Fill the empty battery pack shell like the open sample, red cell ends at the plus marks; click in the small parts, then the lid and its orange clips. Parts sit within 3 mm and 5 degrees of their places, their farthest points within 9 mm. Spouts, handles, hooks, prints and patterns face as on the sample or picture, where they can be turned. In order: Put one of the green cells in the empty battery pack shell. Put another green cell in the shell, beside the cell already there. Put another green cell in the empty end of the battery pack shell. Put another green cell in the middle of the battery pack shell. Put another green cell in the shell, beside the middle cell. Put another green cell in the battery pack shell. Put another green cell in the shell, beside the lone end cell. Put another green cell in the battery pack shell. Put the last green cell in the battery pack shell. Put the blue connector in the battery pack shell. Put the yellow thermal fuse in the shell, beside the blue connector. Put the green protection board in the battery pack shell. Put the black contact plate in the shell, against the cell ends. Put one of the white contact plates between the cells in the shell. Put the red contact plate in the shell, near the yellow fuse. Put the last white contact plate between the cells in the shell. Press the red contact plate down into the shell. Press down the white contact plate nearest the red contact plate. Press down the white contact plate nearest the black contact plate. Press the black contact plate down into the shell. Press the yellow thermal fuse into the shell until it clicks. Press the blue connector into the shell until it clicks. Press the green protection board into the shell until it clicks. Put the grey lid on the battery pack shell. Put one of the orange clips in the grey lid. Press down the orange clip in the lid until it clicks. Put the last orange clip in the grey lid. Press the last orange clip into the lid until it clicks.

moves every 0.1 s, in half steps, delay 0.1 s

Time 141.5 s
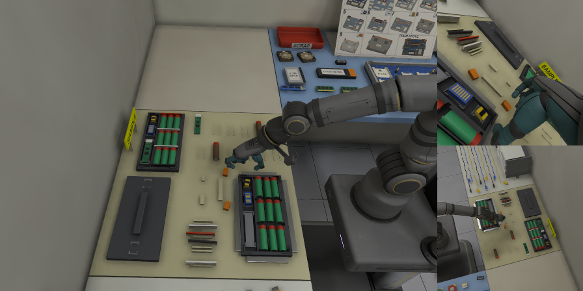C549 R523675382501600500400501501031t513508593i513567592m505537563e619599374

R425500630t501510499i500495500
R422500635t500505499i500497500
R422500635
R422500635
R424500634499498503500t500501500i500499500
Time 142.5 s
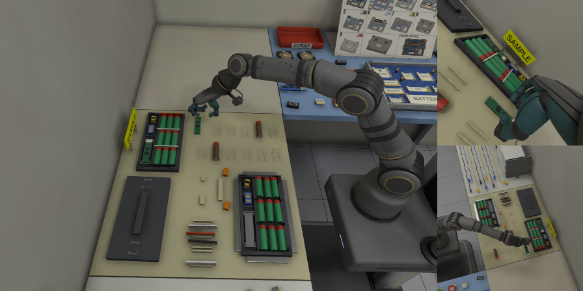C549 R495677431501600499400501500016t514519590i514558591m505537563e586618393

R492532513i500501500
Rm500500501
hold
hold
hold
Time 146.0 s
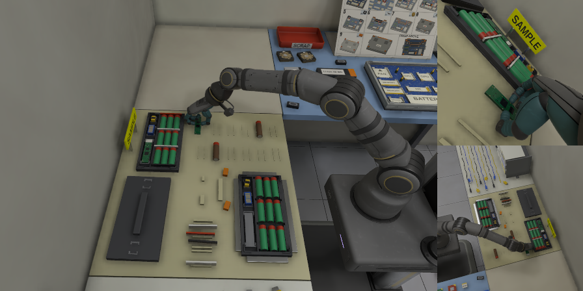C549 R490691434500600500400500500009t515523590i515554591m505537563e581625397

R500486500t500504499i500497500m500500497
R500468500m500500497
R501434496i500496499
R506408485t500504499m500500497
R521412449499500498500
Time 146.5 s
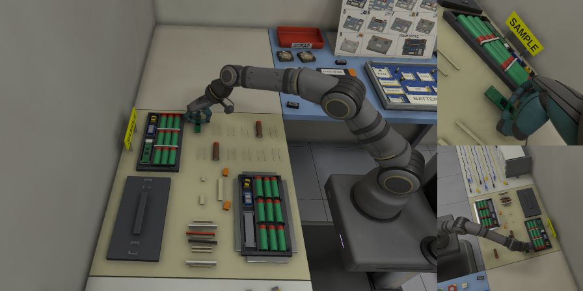C549 R490687434500600500400500500008t515524590i515553592m505537558e582624397

R537436408499500496500m500500497
R551466372500500494500i501496498
R558486357500500494500
R560496350500500494500
R560500350500500494500
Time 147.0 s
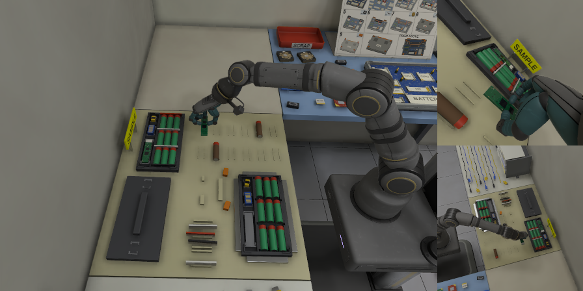C549 R497675416502600500400502500008t515524591i515553591m505537554e592611386

R560500350500500494500
R561500352500500494500
R561500352498500492500
R560500350498500492500
R560498350
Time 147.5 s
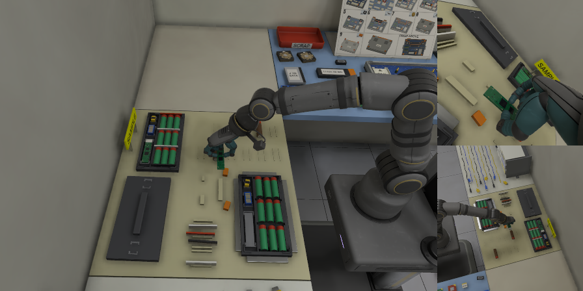C549 R510675385506600501400506500008t515524591i515553591m505537554e607602374

R560498350500500494500
R560498350500500494500
R559502354499502492500
R552516369
R543532393
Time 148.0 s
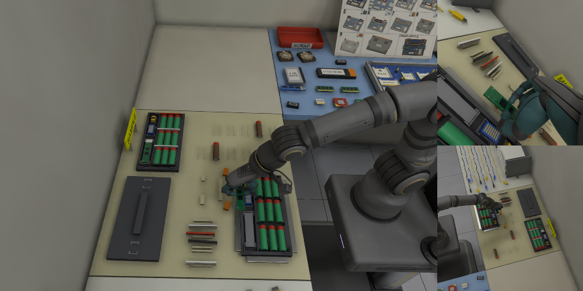C549 R522675354510600501400510500008t515524591i515553591m505537554e617600370

R528544430
R513546464
R504536488499500498500
hold
hold
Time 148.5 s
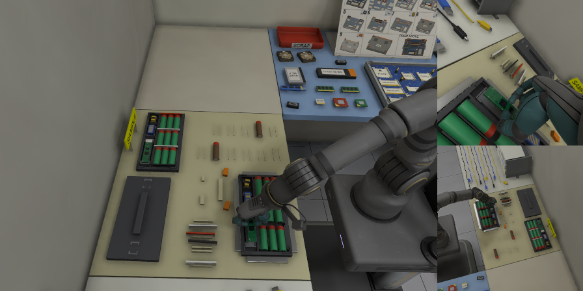C549 R528682340511599500401511501008t515524591i515553591m505537554e616600368

hold
hold
hold
hold
Rt501504499i500496499m500501500
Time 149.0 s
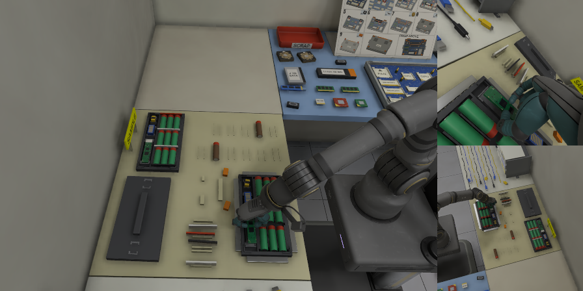C549 R528683340512599500401512501008t515524591i515553591m505537554e615600368

hold
hold
hold
R499508503497504499500
R497516505496508499500
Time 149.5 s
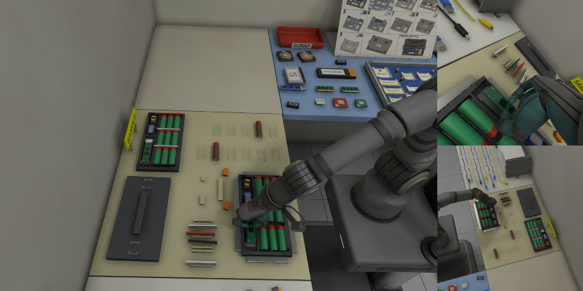C549 R528683340512599500401512501008t515524591i515553592m505538554e615600368

R497522505496508499500
R499520504
hold
hold
R498502501
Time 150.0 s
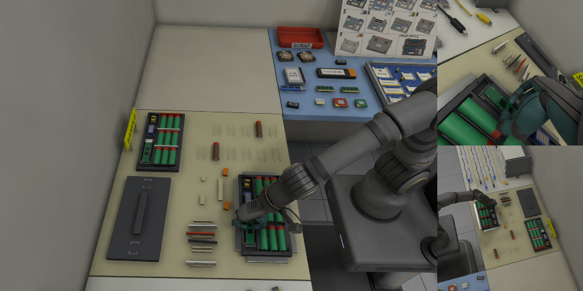C549 R528687340512599498401512504008t515524591i515553592m505538554e614601367

hold
hold
hold
hold
hold
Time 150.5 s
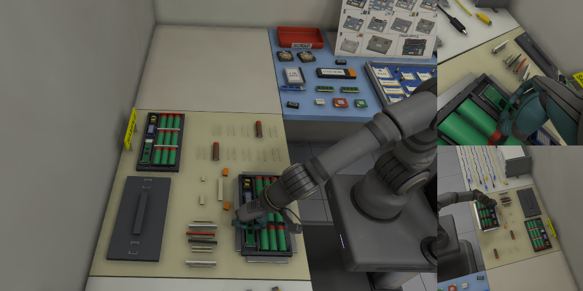C549 R528687340512599498401512504008t515524591i515552592m505538554e613601367

hold
hold
hold
hold
hold
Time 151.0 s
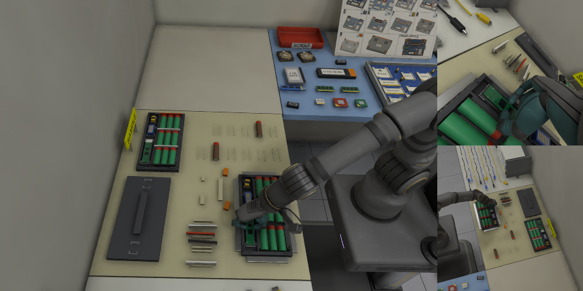C549 R528687340512599498401512504008t515524591i515552592m505538554e613601367

hold
hold
hold
hold
hold
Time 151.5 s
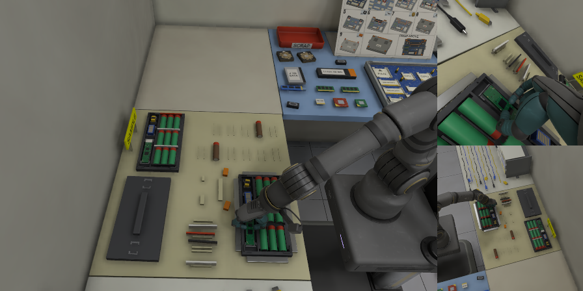C549 R528687340512599498401512504008t515524591i515552592m505538554e613601367

hold
hold
hold
hold
hold
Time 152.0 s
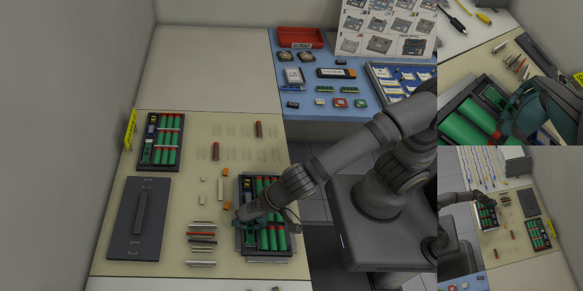C549 R528687340512599498401512504008t515524591i515552592m505538554e613601367

hold
hold
hold
hold
hold
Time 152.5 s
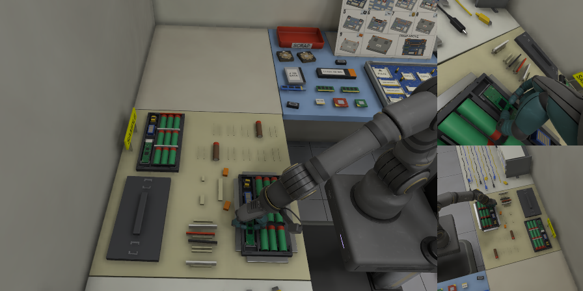C549 R528687340512599498401512504008t515524591i515552592m505538554e613601367

hold
hold
hold
hold
hold
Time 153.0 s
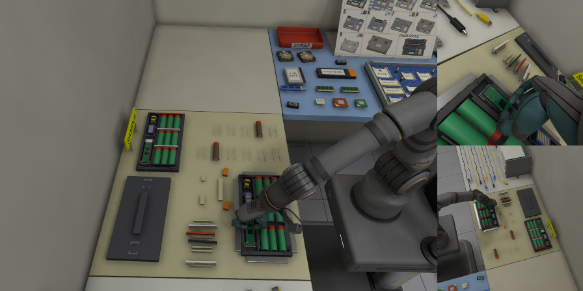C549 R528687340512599498401512504008t515524591i515552592m505538554e613601367

hold
hold
hold
hold
hold
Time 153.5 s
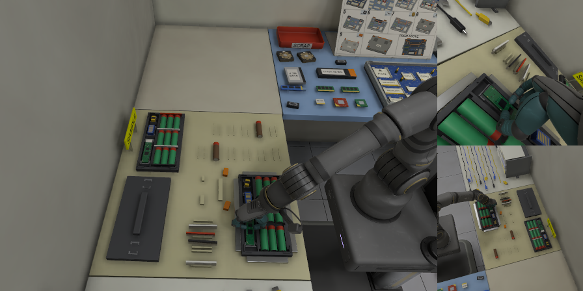C549 R528687340512599498401512504008t515524591i515552592m505538554e613601367

hold
hold
hold
hold
hold
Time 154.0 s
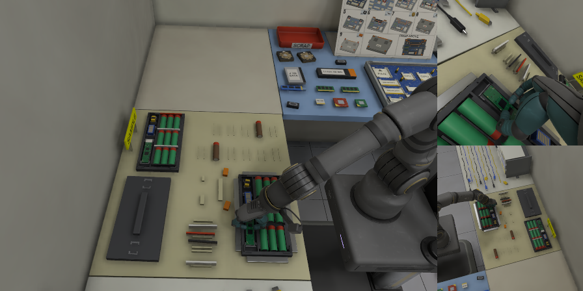C549 R528687340512599498401512504008t515524591i515552592m505538554e613601367

hold
hold
hold
hold
Rt501504498
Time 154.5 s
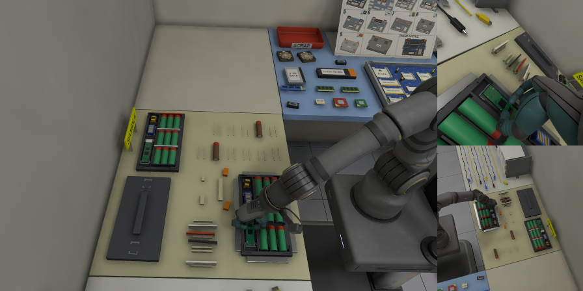C549 R528687340512599498401512504008t515524591i515552592m505538554e613601367

Rt500502499i500499499
Rt500499500i500501500
hold
Rt500498500i500502500
Rt500497500i500503500
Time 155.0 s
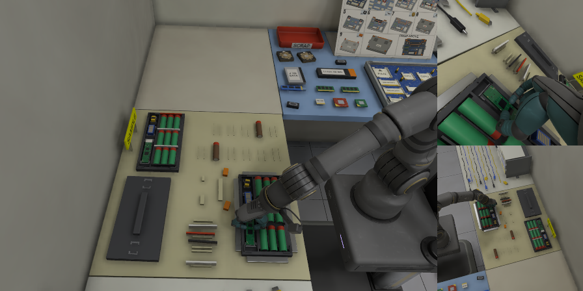C549 R528687340512599498401512504009t515524591i515553591m505538554e613601367

Rt499496500i499505500
Rt499498500
Rt500499500i499504501
hold
hold
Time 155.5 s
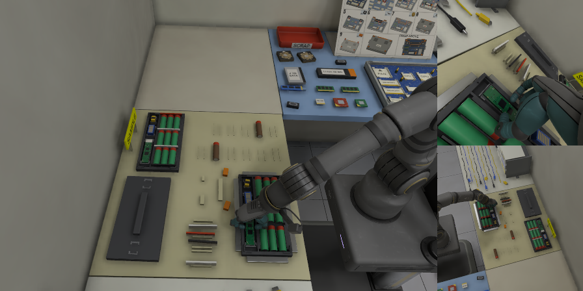C549 R528687340512599498401512504015t515520591i514557591m505538554e613601367

R501492502
R499478503
R498460501
R498442501t499500500m500499504
R500440500m500500505
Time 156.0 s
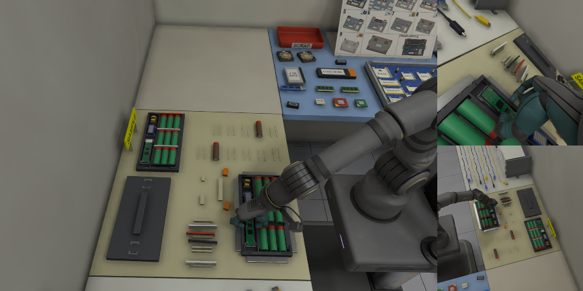C549 R528683340512599498401512504015t515520591i514559592m505538554e616600368

R501448502i500499500m500500505
R501466502m500500504
R500482500m500499503
hold
Rm500500501
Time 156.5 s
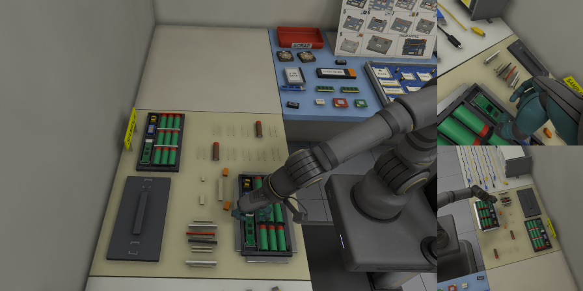C549 R528675340512599498401512505015t514520591i514558592m505537561e618600369

hold
hold
hold
hold
Rt500498503i500504504m500500504
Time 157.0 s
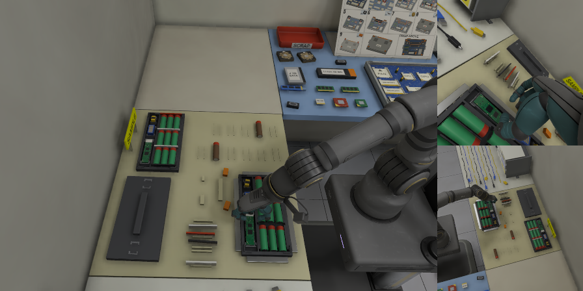C549 R528675340512599498401512504014t514520591i514558592m505537562e618600369

Rt500490510i501513511m499503519
Rt500479513i502524513m499523537
Rt501475509i505523508m500544538
Rt499479503i505516501m501548523
Ri504507498m501532506
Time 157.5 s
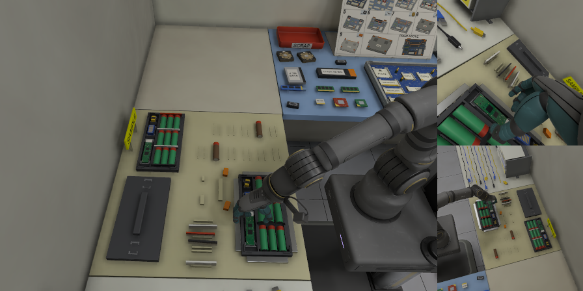C549 R528675340512599498401512504064t514498604i517584606m504565604e618600369

Rm501516500
hold
hold
hold
hold
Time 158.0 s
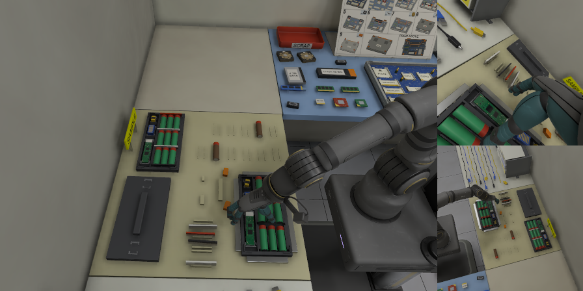C549 R528675340512599498401512504081t513490603i519585605m506589606e618600369

R492500501500490500500t500502501i501499500m500497500
R480500498501476502500t500508501i501493500m500491500
R466500492499452504500t500511501i500491500m500489500
R452498488500432506500t500511501i500493499m500489500
R441498486498414507500t500509500i500493499m500489500
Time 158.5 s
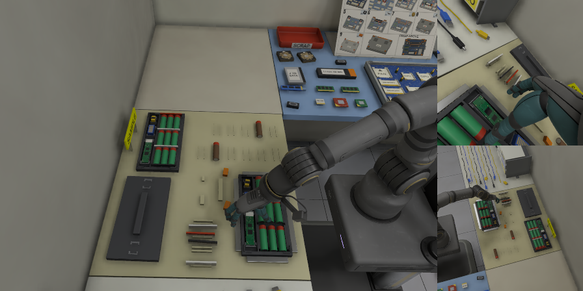C549 R526675340512599499401512493072t513495604i520578606m506582606e616600369

R432498485496402508500t500506499i500491500m500488500
R427500484494394508500t499503498i500489499m500488499
R425500484493390511500t499507499i500489499m500488499
R425498483492388509500t500510500i500488500m500488500e382558513
R427498484490390509500t500511500i500489500m500488500e374578514
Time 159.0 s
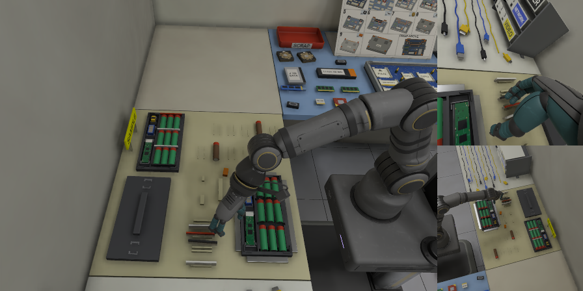C549 R513675336507600504426508433045t513507604i520564605m505564605e601605369

R432500485492396507500t500511500i500493500m500495500e374596508
R439504488491408505500t500511500i500495500m500495500
R455512492493434504500t500503500i500499500m500499500
R472522497494458502500t500503499i500496499m500495499
R487518500t500502500i500499500m500499500
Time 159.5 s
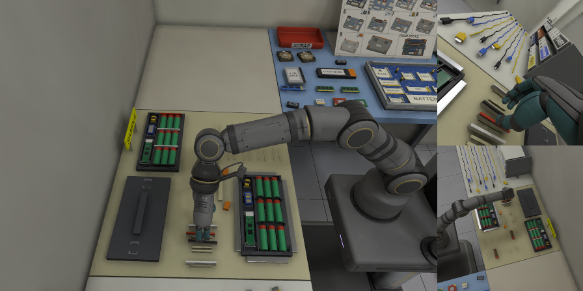C549 R498676333501600500489500401019t513522605i520553605m506553605e574626371

Rt500502500
Rt500505499i500499500m500499499
Rt500503500i500500501m500501500
Rt500503500i500499500m500499500
Rt500500501i500501500m500501501
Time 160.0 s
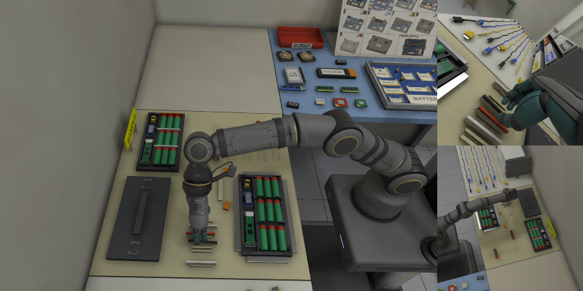C549 R497678333500600499495499400013t513526604i520551605m505551604e573628371

Rt500501500
hold
hold
R500498500
hold
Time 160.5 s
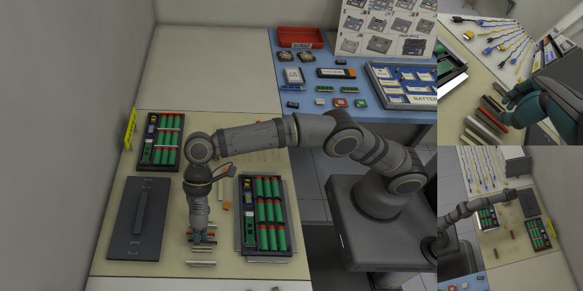C549 R497678333500600499494499400013t513527604i520552605m506552605e573628371

hold
R501498502
hold
hold
hold
